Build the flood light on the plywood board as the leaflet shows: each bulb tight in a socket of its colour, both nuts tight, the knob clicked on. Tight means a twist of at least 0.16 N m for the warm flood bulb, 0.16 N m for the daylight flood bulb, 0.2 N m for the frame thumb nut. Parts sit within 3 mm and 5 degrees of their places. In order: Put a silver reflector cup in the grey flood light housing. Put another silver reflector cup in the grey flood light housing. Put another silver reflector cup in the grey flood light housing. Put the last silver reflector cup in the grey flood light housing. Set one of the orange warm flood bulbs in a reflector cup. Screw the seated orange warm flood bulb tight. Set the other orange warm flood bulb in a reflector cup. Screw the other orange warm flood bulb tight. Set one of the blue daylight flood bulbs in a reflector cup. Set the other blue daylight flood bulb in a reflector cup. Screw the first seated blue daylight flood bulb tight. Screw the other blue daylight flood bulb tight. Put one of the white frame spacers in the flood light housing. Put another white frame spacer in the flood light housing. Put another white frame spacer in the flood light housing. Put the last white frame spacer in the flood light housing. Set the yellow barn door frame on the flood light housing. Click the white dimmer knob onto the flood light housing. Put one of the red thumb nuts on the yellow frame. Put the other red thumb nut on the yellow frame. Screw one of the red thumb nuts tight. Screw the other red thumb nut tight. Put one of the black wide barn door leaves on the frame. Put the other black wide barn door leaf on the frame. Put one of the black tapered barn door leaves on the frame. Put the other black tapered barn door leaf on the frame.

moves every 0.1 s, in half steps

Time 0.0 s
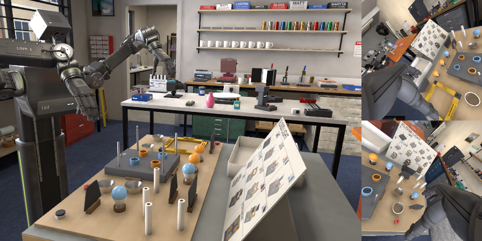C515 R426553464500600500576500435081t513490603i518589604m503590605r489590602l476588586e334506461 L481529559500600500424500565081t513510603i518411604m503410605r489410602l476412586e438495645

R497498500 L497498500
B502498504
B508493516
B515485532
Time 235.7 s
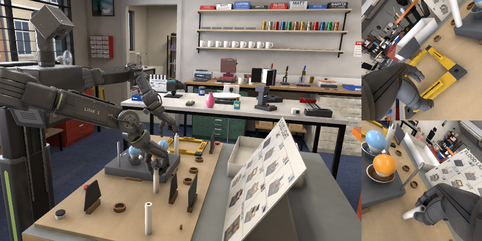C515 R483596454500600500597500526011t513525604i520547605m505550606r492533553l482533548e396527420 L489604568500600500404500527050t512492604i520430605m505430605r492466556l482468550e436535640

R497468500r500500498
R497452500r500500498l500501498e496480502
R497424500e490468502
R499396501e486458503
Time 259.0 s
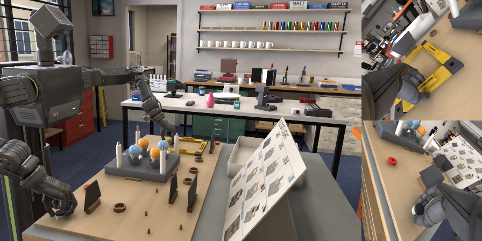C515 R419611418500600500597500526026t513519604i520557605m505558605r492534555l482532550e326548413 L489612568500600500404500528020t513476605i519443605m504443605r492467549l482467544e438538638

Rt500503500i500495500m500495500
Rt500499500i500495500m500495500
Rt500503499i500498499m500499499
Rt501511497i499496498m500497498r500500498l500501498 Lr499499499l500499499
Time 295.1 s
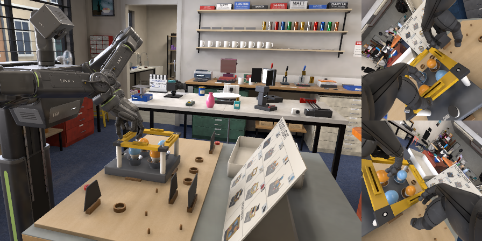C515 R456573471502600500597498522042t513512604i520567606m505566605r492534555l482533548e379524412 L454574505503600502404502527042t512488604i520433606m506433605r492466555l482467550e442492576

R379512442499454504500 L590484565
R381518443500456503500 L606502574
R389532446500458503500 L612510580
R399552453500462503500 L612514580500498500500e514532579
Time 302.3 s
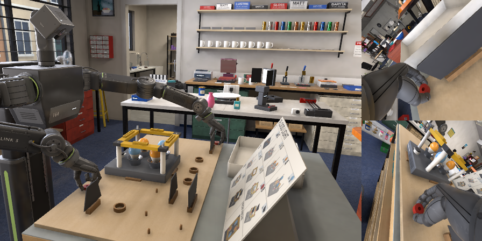C515 R426612456500600500582500558019t512522604i521553605m505553604r492534549l482534544e346543407 L550612572500600500403500526017t513478604i521449606m506446605r492466549l482466544e458549598

R499484501 L496484502
R499454501 L496456502
R500416503500498500500i498493498r500501499l500501499 L496418502i498508497r499499499l500499499
R516390507500492500500 L494384500
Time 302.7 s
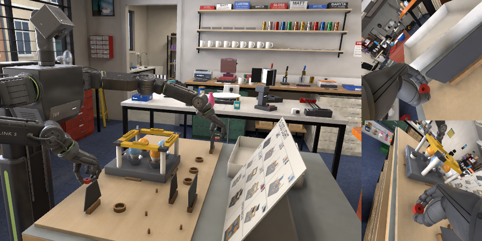C515 R426606456501600500582500558019t512522604i520553605m505553604r492535548l482535543e344542408 L550606572500600500403500526017t513478604i520449606m506446605r492466548l482465543e458544600

R543384513500482500500t502511497i498492498 L490366499
R574398520500472500500t502512497m500496499 L476368491500496500500e488418533
R601418526501462501500t502514497i499491498 L453382478500490500500e480406542
R617434530500456500500t502513497i499490497 L425408466500484500500
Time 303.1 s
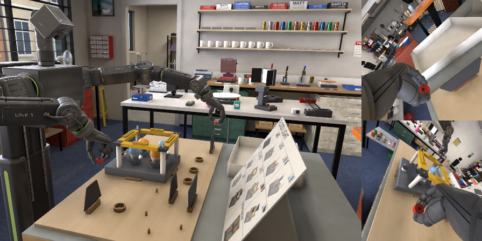C515 R436589458500600500573500568018t512523604i520554606m505553605r492536547l482535542e355537407 L547585570501600500403501524017t513478604i520449606m506447605r491465547l482465543e456531606

R626442532500452500500 L398438454500478503500
R626444535500452497500 L382462448500474503500e469442545
R626444535501452499500 L373478442499474501500
R627444534500452497500e649476560 L372484441499472501500
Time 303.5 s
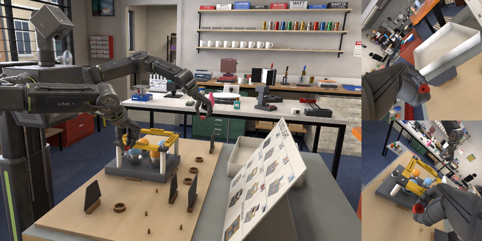C515 R460578464499600500548500588018t512523604i520553606m505553605r492536547l482535542e380531412 L528576560501600500400501509017t513478604i520449606m506447605r491465547l482465543e451519614

R627446534500452497500e647478574 L373488439499472501500
R627450534500454497500 L373488439500472503500
R623458532500454497500 L372490438501474501500
R600478528500462497500 L372488438501474501500e496454461
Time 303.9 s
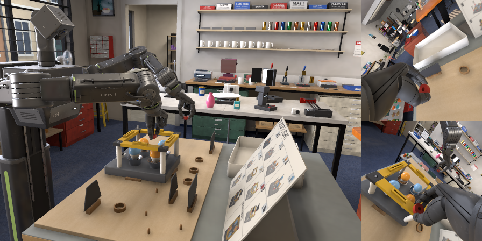C515 R481570470500600501523499597018t512523604i520553606m505553605r492536547l482535542e404528426 L507575550501600500400501493017t513478604i520449606m506447605r491465547l482465543e448512615

R564506519500474497500 L372488438501474501500e497450448
R530522509 L372488438500472503500t503486496m499507497r500499500e492440432
R508524500 L370488437500472503500e483426413
R500516497 L369488435500472503500e468410394
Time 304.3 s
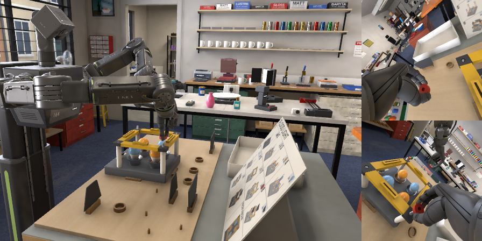C515 R487573472500600501515499599018t512523604i520553606m505553605r492536547l482535542e414531435 L487573539501600500403501477017t514478604i520449606m505447605r491464547l482465543e447503605

R497508497 L372490438501474501500e452400379
L373490439501472501500e437406371
L375490441501472501500e439428378
L389496449500474503500e455458398
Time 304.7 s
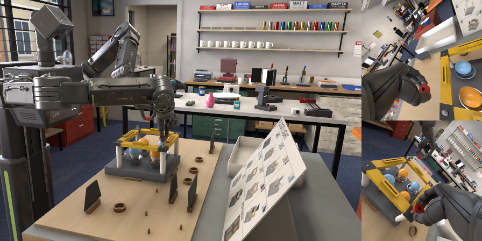C515 R487573472500600501515499599018t512523604i520553606m505553605r492536547l482535542e414531435 L466571529501600500407501462017t514478604i520449606m505447605r491464547l482465543e438487585

L417506460500482503500
L447512475500488503500
R499500504 L473514488
L489510498t500486496m500506498
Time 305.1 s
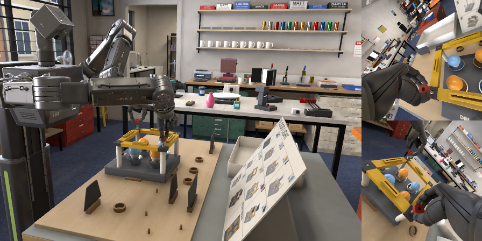C515 R487573471501600501515499599018t512523604i520553606m505553605r492536547l482535542e414531435 L458572524500600500410501456017t514478604i520449606m505447605r491464547l482465543e435484575

L496506502
hold
hold
Rt503513496i498490496
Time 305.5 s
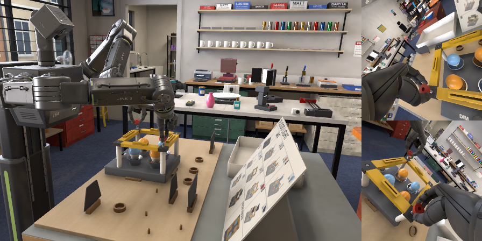C515 R487574472501600501515499599018t512523604i520553606m505553605r492536547l482535542e414531434 L458573524500600500410500456017t513478604i520449606m505447605r491464547l482465543e435485575

hold
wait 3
R497498503 L499500501
hold
hold
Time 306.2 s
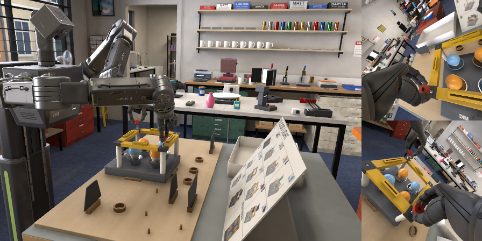C515 R487574472501600501515499599018t513522604i520553605m505552605r492536547l482535542e414531434 L458573524500600500410500456017t513478604i520449606m505447605r491464547l482465543e435485575

R497500503 L500502503
R499504504 L501504501
L503506503
R500502503 L501506501
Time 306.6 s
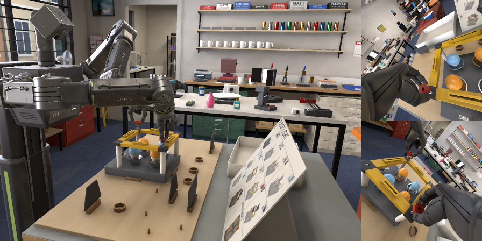C515 R487574472501600501515499599018t513522604i520553605m505552605r492536547l482535542e414531435 L458574524500600500410500456017t513478604i520449606m505447605r491464547l482465543e436485575

R500500503 L501504501
hold
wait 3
R497500500
R497502500 L499500501
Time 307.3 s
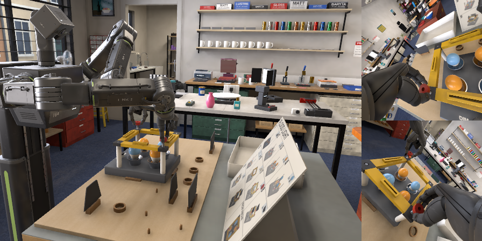C515 R488574472501600501515499599018t513522604i520553605m505552605r492536547l482535542e414531435 L459575524500600500410500456017t513478604i520449606m505447605r491464547l482465543e436486574

R497508500 L497506500
R497514503 L497512500
R497516503 L499516501
R497516503t501513497m500498500 L499516501
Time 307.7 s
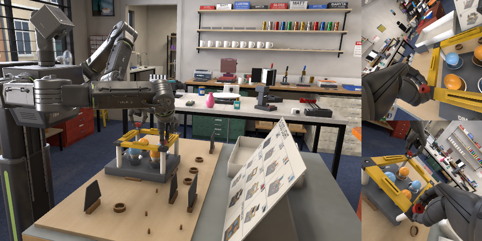C515 R488577472501600501515499599018t513522604i520553605m505552605r492536547l482535542e414533435 L459577524500600500410500456017t513478604i520449606m505447605r491464547l482465543e437486573

R499510501 L497512503
R499506501
hold
hold
R499500501500524500500 L499500501500528500500
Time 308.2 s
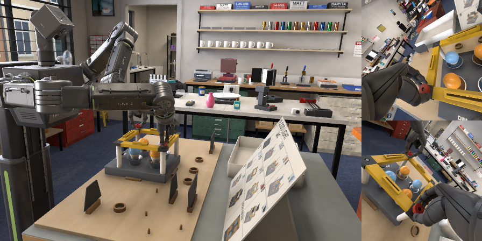C515 R488578472501600501515499599018t512522604i520553605m505553605r492536547l482535542e414533435 L459578524500600500410500456017t513478604i520449606m505447605r491464547l482465543e437487573

R499500501500550500500e471486470 L497502500500556500500
R499500499500584500500 L497502500500592500500e527516583
R499500499500604500500 L496500499500616500500
R499500499500618500500e447430469 L494502500499630501500
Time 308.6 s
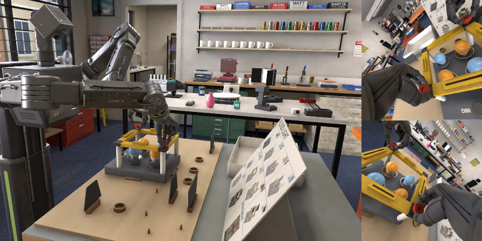C515 R488578472500600500551500586018t512523604i520553605m505553605r492536547l482535542e408529428 L459578524500600501400500497017t513478604i520449605m505447605r491464547l482465543e440488583

R499500499501624499500t503512497i498489497m500496498 L494502500499636501500e533560646
R496500499501624499500 L493502502499638501500i499507498e532580647
R494500497501622499500e492424526 L494502503497638500500e526590636
R493500499501616499500e508456527 L495502506497632500500e512568601
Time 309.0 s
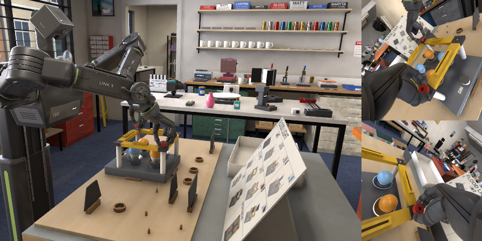C515 R488578471500600499592501540018t512522604i520553605m505552605r492536547l482535542e403513429 L458578524499600501421498561017t512477604i520449606m505446605r491464547l482465543e444499606

R494500497500610497500 L494502503497622500500e511564573
R494498497500608497500 L496500502496616499500e523592557
R494500497499608499500 L496500502496616499500
R494500500499612499500 L497500503496620502500
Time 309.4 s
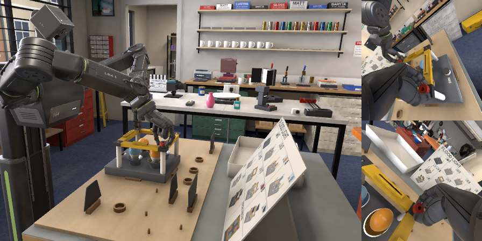C515 R487578471500600500596500471018t513523604i521554606m505553605r492536547l482535542e406509435 L458578524501600501488499599017t513477604i520449606m505446605r491464547l482465543e447512617

R494500500499616499500e558482584 L496500504497628503500
R494500500499622501500e562480601 L496502504499634504500
R494500500499624501500e562484612 L496502504499638504500
R493498502499614501500e555492608 L497500503497628503500e535538418
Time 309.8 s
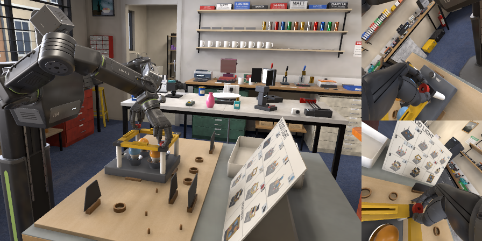C515 R487578471500600500556500417018t513522605i521553606m505552605r492536547l482535542e415505450 L458578525501600501558499582017t513477604i520448606m505446605r491464547l482465543e453526612

R494498503497578500500m500499499 L496500502497588503500
Lt502488497m500509497
L494500500501516501500
hold
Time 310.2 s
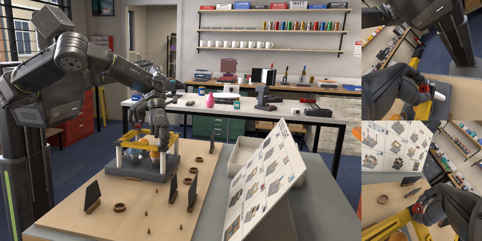C515 R487578471500600499525499403018t513522604i521553606m505553604r492536547l482535542e419505459 L458578525500600499584500554017t513477604i520449606m505447605r491464547l482465543e456528605

R494498500500500500500 L496500502
Rt502512497i498491497m500498500 Lt501488497i499506498m500506498
Rt501505499i499496499m500499500 Lt500494499i499503499m500503499
R496498502500496500500t499500500i500501500m500501500 L496500502500496500500t500501500i500499500m500500499
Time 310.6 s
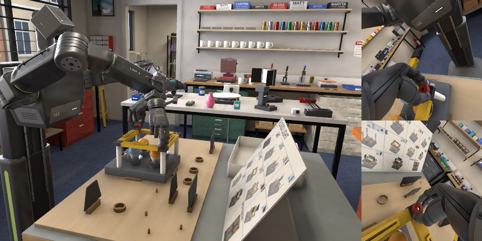C515 R487578471500600499524499403018t513522605i521553606m505552605r492536547l482535542e419505459 L458578525500600500584500554017t513478604i520449606m505446605r491464547l482465543e456528605

R497494500500466500500t499499500 L497496500500468500500t500501500i500499500m500499500
R497488500500424500500t499498500i500501500m500502500e466480452 L497488500500426500500t500502500i500498500m500498500e482480549
R500486500501388501500t500498500i500502500m500503500e448482421 L499486499500392500500t500502500i500498500m500498500e470462568
R497488503501370501500t500496500i500504500m500505500e441518387 L497488497500376500500t500504500i500496500m500497500e464446568
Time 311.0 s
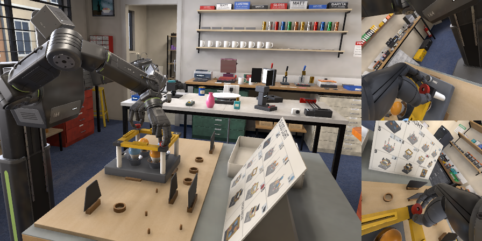C515 R487577471500600499554499416023t513520605i521556606m505554605r492536547l482535542e415502453 L458577525501600501563499578022t513480604i520446606m505443606r491464547l482465543e454525611

R500492503503366500500t500495500i499508499m500507500r500500501l500499503e440546376 L498492496497372500500t500505500i500489499m500494499r500500501l500501503e459432552
R500496500501368499500t500497500i499507499r500498505e442554386 L500494497497372500500t500503500i499489499m500494499r500502505l500501502e457410528
R501498499503372497500i499504500r500499504l501498505 L500496497497378500500i499493499m500496500r500501504l501502505
R499498499503378497500m500502501l500499502 L496496499497384500500i500499500m500499500l500501502e468418487
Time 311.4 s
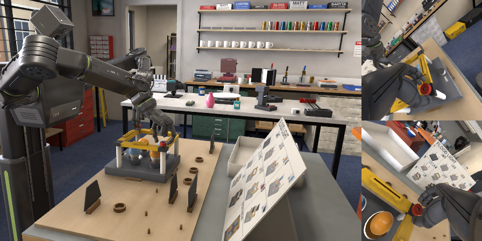C515 R487576472499600499597501476034t513516605i520563605m505561605r492534551l482534545e406509435 L458577524500600502495498600035t513484604i520436605m505437605r491466551l482466545e447512617

R497498500503380497500i500499500r500500502l501498503 L496496499497386500500i500502500r500500502l501502503e489462482
R499496501503376497500 L497496500497382500500m500501500l500501502
R501496501503370497500l501499502 L503496500497374497500r500500502l501501502
R503498500503366497500r500500502 L504496498497370497500r500500502e515470413
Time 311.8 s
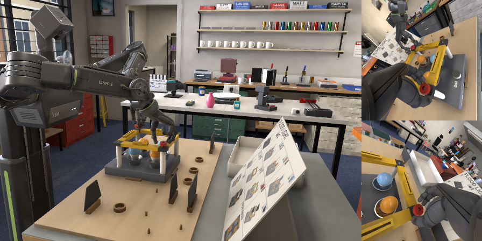C515 R487576472498600499593502536034t513516605i520562605m505562606r492534553l482532548e402519427 L457577525498600501442498581034t513484604i520437605m505438605r491466553l482468548e446506613

R500500497504364498500 L503496497498368496500l500500501e507452384
R497502500504362498500l500500501e562566542 L500496497498368496500r500500502e482422358
R494504503506376500500r500500501 L497498500501368496500e449398335
R495502506506414497500l500501501 L497500503501366496500l500499501e436410334
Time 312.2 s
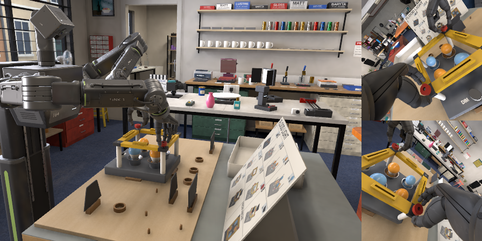C515 R487577471499600499534501594034t513516605i520562605m505562606r492534554l482532549e410531431 L458577524498600499401498511034t513484604i520438605m505438605r492466555l482468549e445495593

R496500504504456498500 L499502504503378497500
L497500503503416497500
L499500501503456497500
hold
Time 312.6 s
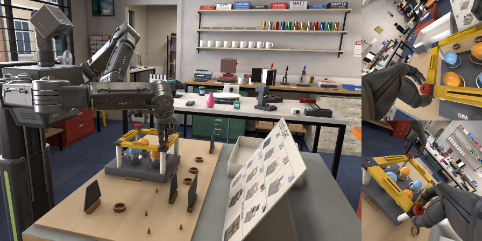C515 R487577471500600501515499599034t513516605i520562605m505562606r492534555l482533550e414533434 L458577524499600500409499459034t513484604i520438605m505438605r491466556l482467550e439489576

hold
L497500503
Rt500502500i500499500m500498500 Lt500499500m500501500
R496502502t500506500i500495500m500494500 L496502502500502500500t500495500i500504500m500505500
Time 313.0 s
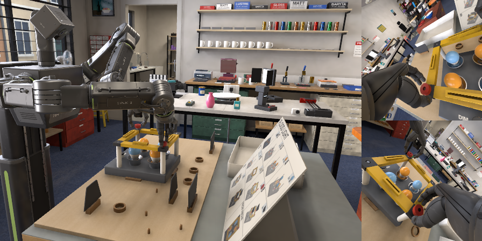C515 R487577472500600501515499599034t513516605i520562605m505562606r492534555l482533550e414533434 L458577524500600500410500456033t513484604i520438605m505438605r491466556l482467550e439489575

R499504501500502500500 L499504501
R499506501t500505500i500495500m500494500 L499504501500504500500i500504500m500505500
R499502501500504500500t500505500i500495500m500494500 L499502501500504500500t500496500i500504500m500505500
R497500503500504500500t500505500i500495500m500494500 L497500503500504500500t500496500i500504500m500505500
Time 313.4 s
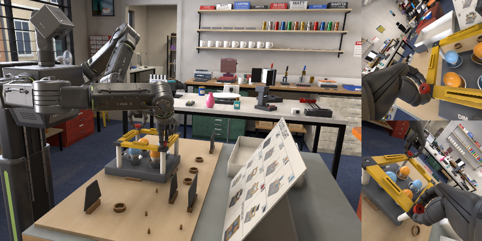C515 R487578472500600501516499599022t513522605i520556605m505556606r492534555l482533550e414533434 L458578524500600500409500458023t513479604i520442605m505444605r491466556l482467550e439489575

R497500503499506499500t500499500i500495500m500499499 L497500503500506500500t500496500i500504500m500505500
R499500501497534500500i500495500 L499500501500534500500t500501500i500504500m500499500e501494523
R497500500497576500500t500505499i500499500m500496499e458472460 L499500501500572500500t500497499i500501500m500502499
R497498500500610500500t501512497i499498499m500493498l500500499 L499500501500606500500t501490497i500503499m500504498r500500498l501500498
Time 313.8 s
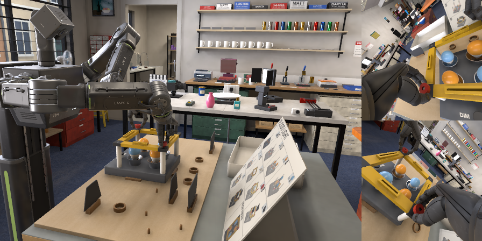C515 R487578472500600499533501595021t513521605i521553606m505555606r492534555l482533550e411532431 L458578524500600501404500473021t513479605i520445605m505445605r491466556l482467550e439488578

R497498500501628499500t501516496i498494498m500490497r500500497l500500498e441428464 L496498502500622500500t501484495i499504498m500507497
R496498502503632497500t501517495i498491497m499488496 L496498502499626501500t501485496i499506498m500507497r500500497e524538632
R496498502503630497500l501500498 L496498502499626501500i499507498l500500498e533566643
R496500502501630499500r500500498l501500498e497424527 L497498503497626500500m500508497r500500498e533590643
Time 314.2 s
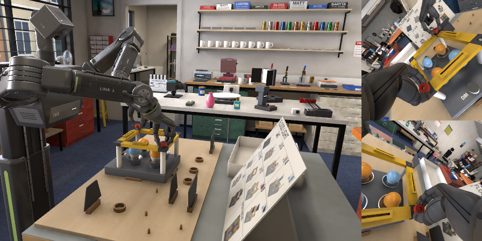C515 R487578472499600499588501548018t512524605i520553605m505555606r492534552l482533548e403518427 L458578524499600501409499542018t513476604i520444605m505445605r492466553l482467548e442493598

R496498502501630499500r500500498e515456533 L497498503497628500500r500500498l500500498e526596628
R496498499500630497500m500489495r500500498l500500498 L496498502497626500500r500500498l501500498e513578594
R496498499498626496500 L497498500497620500500e512570566
R496498499498624496500i499493498m500488495r499500498l500500498 L497498500496616499500r500500498l500499498
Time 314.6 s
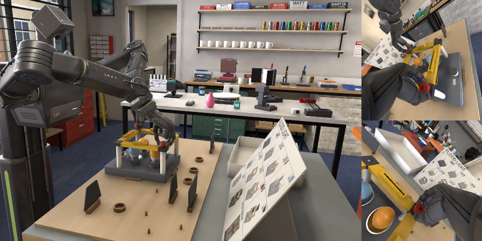C515 R487578472499600501597501477018t512524605i520553605m505555606r492534550l483533546e406510434 L458578525500600502460498592018t513475604i520444605m506445605r492466551l483467546e445506615

R494498500497624497500e561478587 L497498500497618500500
R494498500497628500500e565478604 L497498500496622502500
R494498500497632500500i498492497r500501498l500501499e565476624 L496498502497626503500r500499498l500499498
R496498502497622500500e558486620 L494498500499630504500
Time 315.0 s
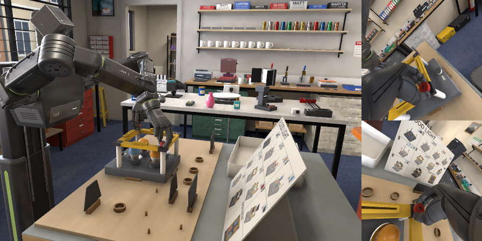C515 R487578472500600501558501419018t513524605i521554605m505555606r491534549l482533544e415506449 L459578525502600501527498596018t514475604i520444605m506445605r492466549l482466544e450520617

R496496502497584500500 L494498500499630504500
L494498500499620504500t499489497i499509498m499509497r500499499
L494498500499582504500
hold
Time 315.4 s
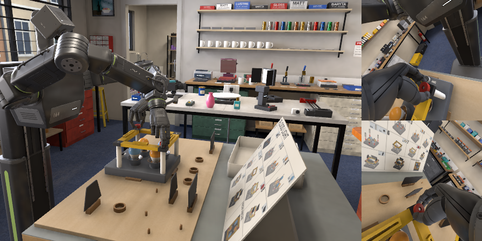C515 R488578472500600500525500403018t513524605i520553605m505555606r492535548l482534544e420505459 L459578524500600500581500559018t513475604i520444605m505445605r492464547l482465543e456529606

hold
hold
hold
Rt499514496i499493498m500490496r500501500l500501499 Li498507498m500507498
R494496503500490500500t500506498i499497499m500495498 L496496502501492499500t500495499i499503499m500503499
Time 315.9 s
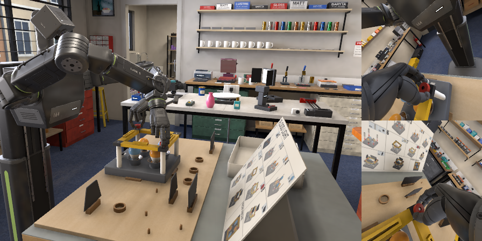C515 R488578472500600500525500403018t513524605i520553605m505555606r492535547l482534543e420505459 L458578524500600500584501554018t513476604i520445605m505446605r492464547l482465543e456529605

R494490503500454500500t500499500i500501500m500501500r500499500l500500501e479484475 L496490502501456499500t500501500i500499500m500499500e488482530
R496486502500414500500r500499500l500499501e460476446 L496486502501416499500t500501500e478468559
R494486503500382500500t500498500i500501500m500502500e446490411 L496486502500386500500t500501500i501498500m500498500e467456573
R494490503500370500500t499498500i500502500m500502500e441528379 L496490502497374500500t500502500i500498500m500498500e461446571
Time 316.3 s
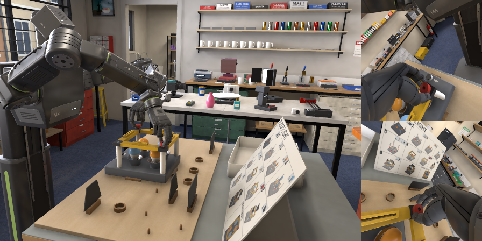C515 R487577472499600500559500419022t514522605i520556605m505557606r492534548l482534544e415502452 L458577525501600501559499581022t512478604i520443605m505443606r492464547l482465543e453525612

R494494500501366499500t499496500i500503500m500504500e440550376 L497494500497372500500t500504500i500496500m500497499e458428551
R499498499501368499500t499495500i499506499m500506499r500500503l500500501 L497496497497372500500t500505500i500496500m500495499r500500501l500501503
R499498499501372499500 L496496499497378500500i500497500r500502505e460402499
R499498499501376499500i500504500m500503499r500501504l501499504 L494496500497382500500m500497500r500501504l500502505e474426484
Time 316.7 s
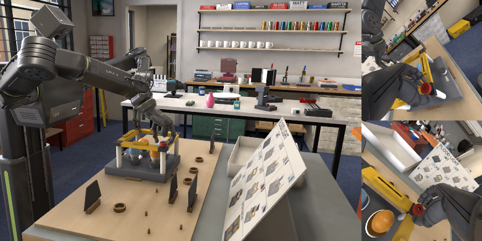C515 R487577472498600499598502481033t513517605i520562605m505563606r492534550l481534545e406510434 L458577525500600502490498599031t512482604i521439605m505438605r492465549l482466545e446511617

R499496499503376497500i500500501m500500499r500499504l501500503 L494496500496382499500t500502500l500500503
R500496497503372497500m500499500r500499504l500500502 L496496499497376497500r500500502l500500503
R500498497503368497500i500499500l500500501 L500496497497372497500
R500498497503364497500r500500502l500500501 L501496496497368497500r500500502e511462401
